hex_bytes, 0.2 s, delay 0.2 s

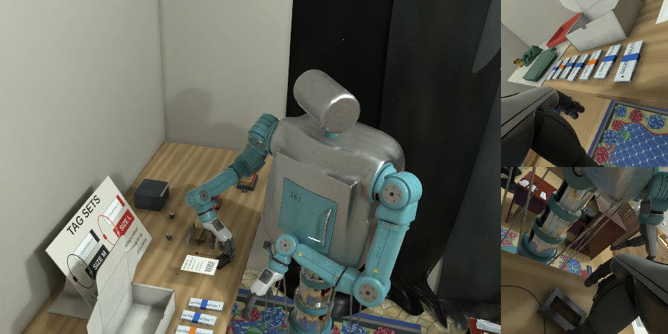R -52 1203 1393, 0 100 0, 76 0 -65, 55, tips 15 -1 125, 15 94 125, 7 44 74. L 78 1215 1156, 0 100 0, 67 0 74, 96, tips 15 12 123, 21 -106 124, 4 -106 125. Base. Camera 1254, 2 52 86, 100 -4 0

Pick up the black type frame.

7FA8088128008008006CF8008008008017EB801800800800800800800800800800000800800800800800800800800800800800800
